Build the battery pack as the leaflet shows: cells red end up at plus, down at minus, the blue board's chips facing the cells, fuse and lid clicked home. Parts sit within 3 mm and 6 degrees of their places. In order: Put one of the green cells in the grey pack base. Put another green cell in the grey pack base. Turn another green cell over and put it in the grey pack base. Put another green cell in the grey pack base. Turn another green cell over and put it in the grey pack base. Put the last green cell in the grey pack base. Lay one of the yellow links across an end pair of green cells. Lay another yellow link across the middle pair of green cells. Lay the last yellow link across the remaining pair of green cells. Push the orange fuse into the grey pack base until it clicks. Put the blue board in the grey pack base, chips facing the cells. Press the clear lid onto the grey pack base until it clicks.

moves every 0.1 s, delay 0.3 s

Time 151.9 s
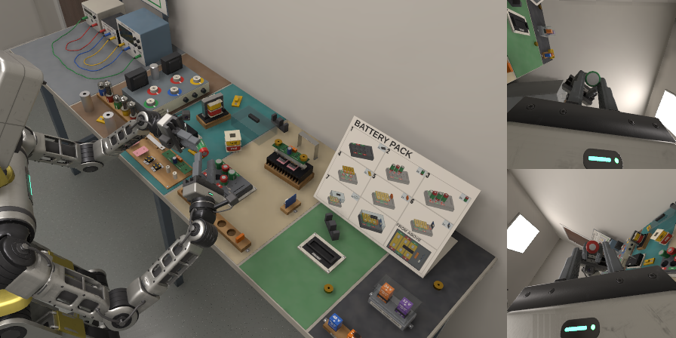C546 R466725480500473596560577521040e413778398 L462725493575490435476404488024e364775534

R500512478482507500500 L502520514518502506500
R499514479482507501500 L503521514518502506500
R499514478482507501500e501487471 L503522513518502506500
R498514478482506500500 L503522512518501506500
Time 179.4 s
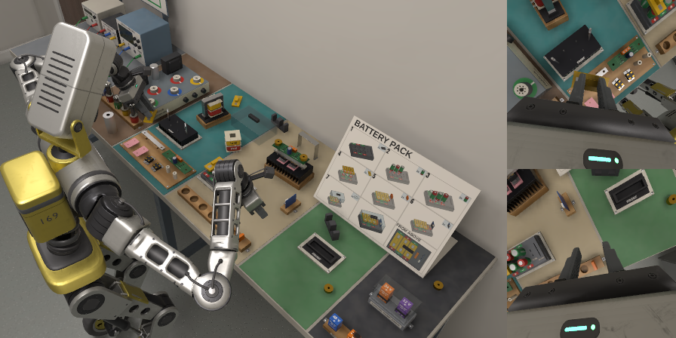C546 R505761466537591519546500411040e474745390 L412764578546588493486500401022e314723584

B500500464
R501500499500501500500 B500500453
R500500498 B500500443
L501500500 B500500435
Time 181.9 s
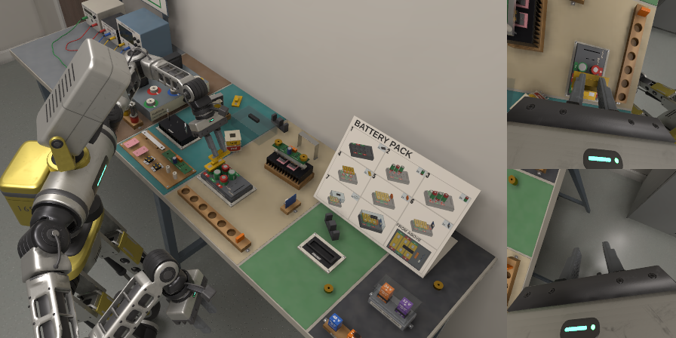C546 R472761381541591490477500403040e402745343 L474764526531588465426500433022e404723594

L501524501
L500518500
L500510500
L500504500
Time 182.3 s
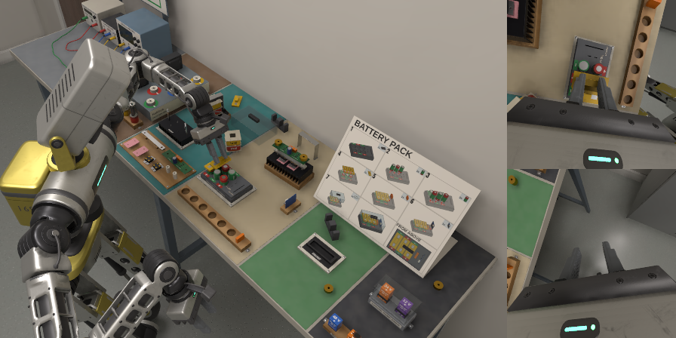C546 R472761381541591490477500403040e402745343 L474773526531588465426500433022e404723594

hold
hold
hold
L500501500
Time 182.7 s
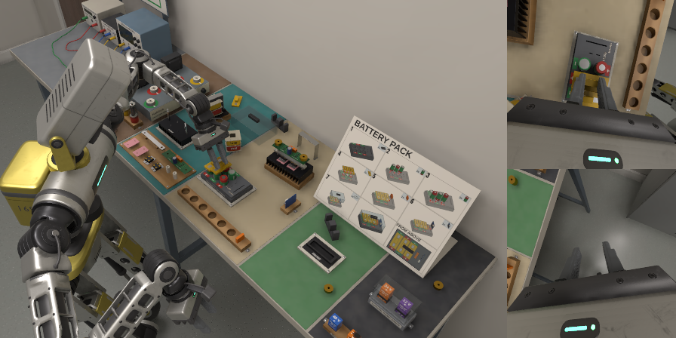C546 R472761381541591490477500403040e402745343 L474778527531588465426500433022e404724594

L500503500
L500505500
L500505500
L500504500
L500504500
L500503500
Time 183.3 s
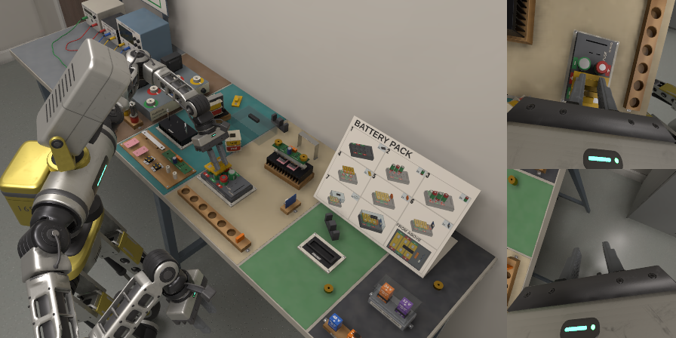C546 R472761381541591490477500403040e402745343 L474780526531588465426500433022e404724594

hold
hold
L500501500500500500511
hold
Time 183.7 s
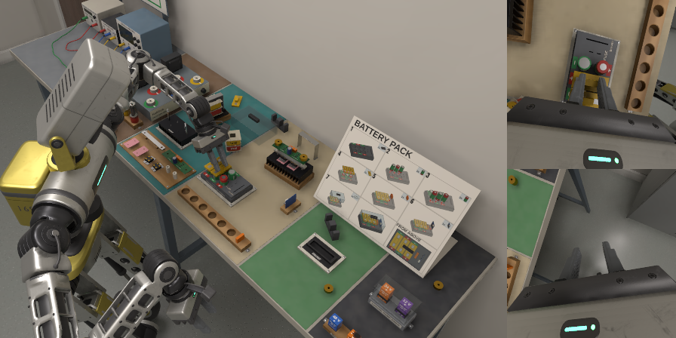C546 R472761381541591490477500403040e402745343 L474781526531588465426500433022e405724594

hold
hold
L500494501
L500484503
L501474511
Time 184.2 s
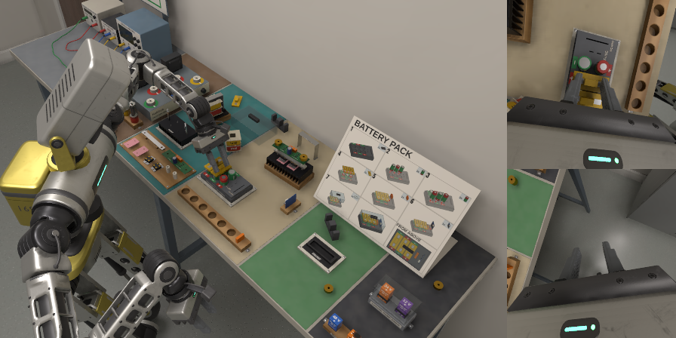C546 R472761381541591490477500403040e402745343 L474781526531588465426500433033e405725594

L502468523500498500500
L503467535500495500500
L503470544500493500500
L504476549500491500500
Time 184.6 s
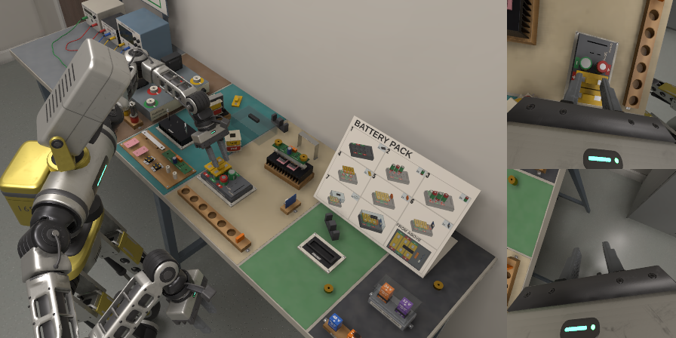C546 R472761381541591490477500403040e402745343 L474775529531588465426500433033e403723595

L505481552500491500500
L505486553499491499500e480494499
L504490554500491499500e483496499
L504494555500491500500
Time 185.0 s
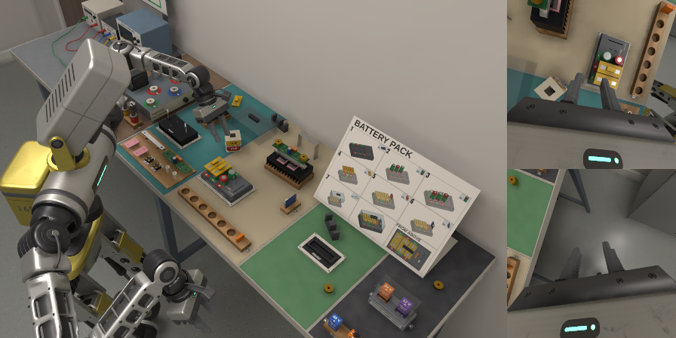C546 R472761381541591490477500403040e402745343 L476762546535588469433500426033e392716595

L504497555500491500500
L504501556500491499500
L504504556500491499500
L505507555500491500500
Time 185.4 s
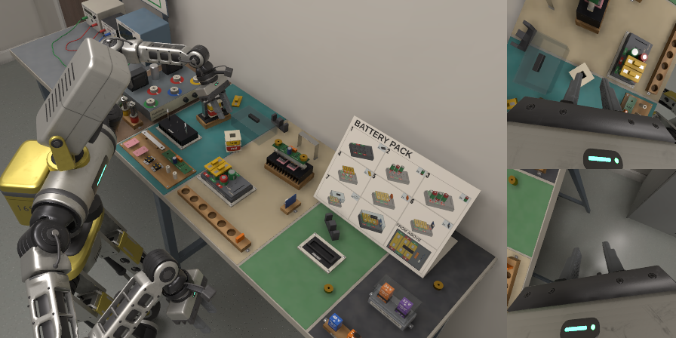C546 R472761381541591490477500403040e402744343 L478757570539588473443500418033e385713595

L505510554500491500500
L504514554501490499500
L504517553501490499500
L504521550500491499500
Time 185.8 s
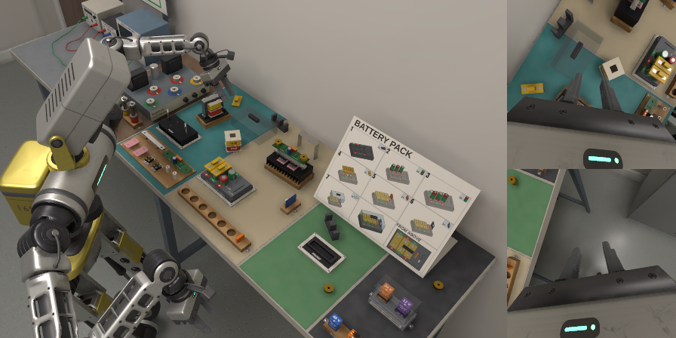C546 R472761381541591490477500403040e402744343 L481759594543587477455499411033e386713595

L504527548500491499500
L503531544500491499500
L503534538501493500500
L503534529501495500500
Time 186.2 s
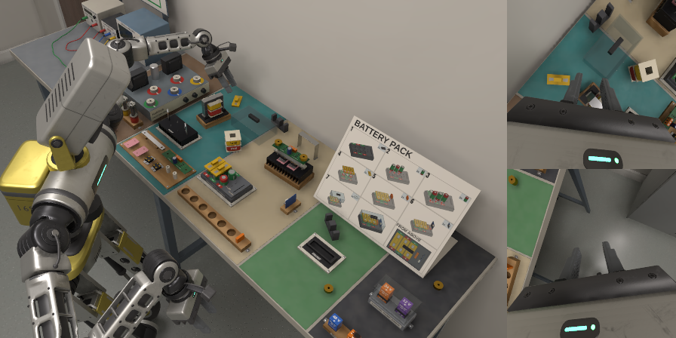C546 R472761381541591490477500403040e402744343 L482766617547587483467500405033e392716595

L502530520
L500521512
L500509505501499500500
hold
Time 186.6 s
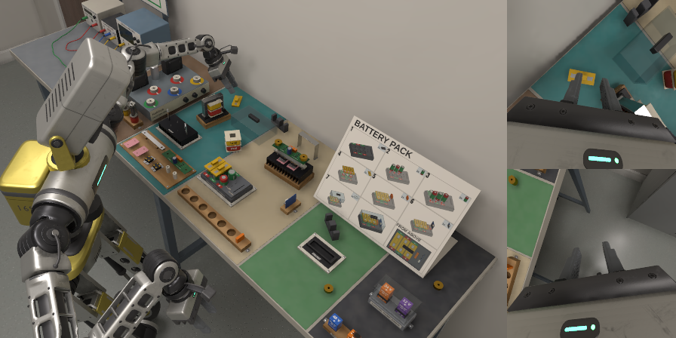C546 R472761381541591490477500403040e402744343 L484780633549586488477500403033e401722595

hold
hold
L506507499499500500506
L511514498
